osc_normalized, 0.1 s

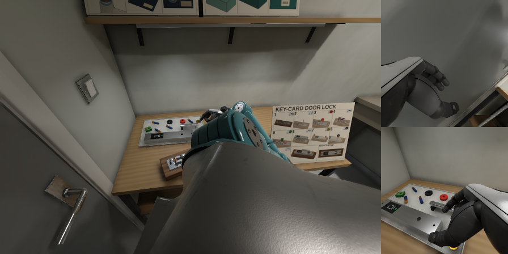R 152 -630 949, 62 35 -71, 47 -88 -3, 32, tips 15 15 125, 15 79 125, 6 43 72. L 117 267 790, 34 -92 -18, -94 -35 -1, 38, tips 15 -20 124, 21 -74 125, 4 -74 125. Base. Head -76 40. Camera 81 -82 1396, 19 -74 -65, -97 -25 0

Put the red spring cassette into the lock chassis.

[0.113, -0.127, -0.008, -0.023, 0.029, -0.073, 0.31, 0.000, 0.000, 0.000, 0.000, 0.000, 0.000, 0.000, 0.000, 0.000, 0.000, 0.000, 0.000, 0.000, 0.000, 0.000, 0.19, 0.000, 0.000, 0.000, 0.000, 0.000, 0.000, 0.000, 0.000, 0.000, 0.000, 0.000, 0.000, 0.000, 0.000]
